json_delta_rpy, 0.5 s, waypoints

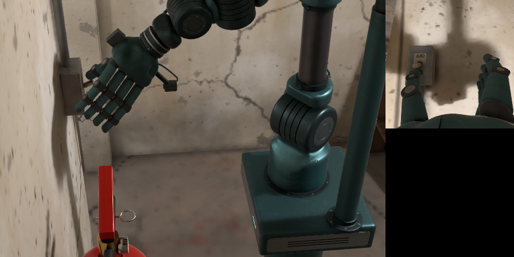R 510 195 1231, 77 5 -64, -7 100 0, 126, tips 0 -76 145, 35 74 147, 12 74 147, -12 74 147, -35 74 147. Camera 415 1257 1944, -7 -79 -61, -100 9 0

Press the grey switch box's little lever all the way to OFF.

{"arm": {"position": {"x": -2.3, "y": 0.3, "z": -23.8}}}
